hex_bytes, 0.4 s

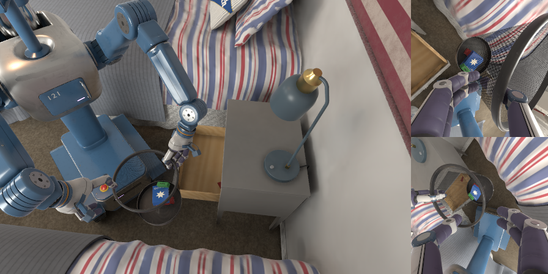R -275 676 253, 27 91 30, -60 41 -69, 63, tips 0 -41 146, 12 39 147, -12 39 147. L -108 794 419, -35 88 -33, -64 -48 -60, 0, tips 0 10 144, 12 -8 144, -12 -8 144. Camera 1256, 1 83 56, 100 -2 0

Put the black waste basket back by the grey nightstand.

50B7F76338008008000008007058088008EE8108008EE8106E865C63F7FA5B9BECFFF800800800800800800800800800
